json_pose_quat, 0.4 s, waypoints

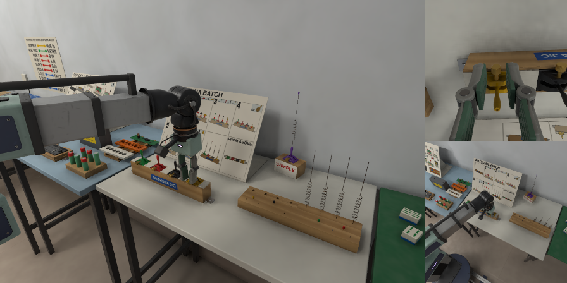R 251 601 85, 0 0 -100, -100 0 0, 21. Base. Camera 665 128 476, -52 75 -41, 83 56 -2
{"arm": {"position": [0.251, 0.601, 0.085], "rotation": [0.002, -0.707, 0.707, -0.001], "gripper": 0.021}, "base": [0.000, 0.000, 0.000]}

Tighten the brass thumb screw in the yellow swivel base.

{"arm": {"position": [0.252, 0.553, 0.116]}}
